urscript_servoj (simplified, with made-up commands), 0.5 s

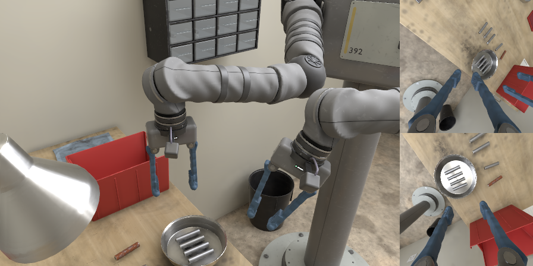R joints 73 -23 65 68 -26 -125 -41, 648 -313 144, -1 0 -100, 70 -71 0, 70. L joints 84 8 -90 70 -119 75 -131, 644 -101 149, 22 -34 -91, 9 -93 36, 29. Camera 1140 42 641, -74 -43 -51, -50 87 -1
right: servoj([1.2762, -0.4017, 1.1424, 1.1855, -0.4465, -2.1731, -0.7119])
right: rq_move(110)
left: servoj([1.4594, 0.1418, -1.5652, 1.2217, -2.0782, 1.3060, -2.2853])
left: rq_move(196)

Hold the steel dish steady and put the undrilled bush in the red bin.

right: servoj([1.1813, -0.3585, 1.0546, 0.9405, -0.3953, -2.0053, -0.8324])
left: servoj([1.3369, -0.0692, -1.5664, 0.8705, -2.0830, 1.1516, -2.3300])
